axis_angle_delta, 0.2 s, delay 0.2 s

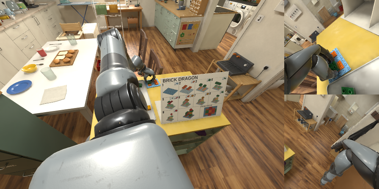R 617 -33 1320, 0 0 -100, 100 0 0, 96, tips 17 -13 122, 29 106 123, 6 107 125, -18 107 121. L 357 702 901, 0 1 -100, -100 8 0, 31, tips 16 -23 123, 26 -70 125, 6 -70 125, -13 -42 56. Base. Head 71 49. Camera 76 75 1510, 21 62 -75, 95 -33 0

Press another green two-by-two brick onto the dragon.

right position: 0.0 -0.1 0.0; rotation: 0.93 -0.36 -0.03 0.1; thumb: 0.0 0.0 0.0; index: 0.0 0.0 0.0; middle: 0.0 0.0 0.0; ring: 0.0 0.0 0.0
left position: -3.1 -2.2 3.3; rotation: 0.04 -0.02 -1.00 2.8; gripper: 4.4; thumb: 0.1 0.7 0.0; index: 0.1 -0.6 0.0; middle: 0.0 -0.7 0.0; ring: 0.0 0.2 0.8
base: 0.0 0.0 0.0
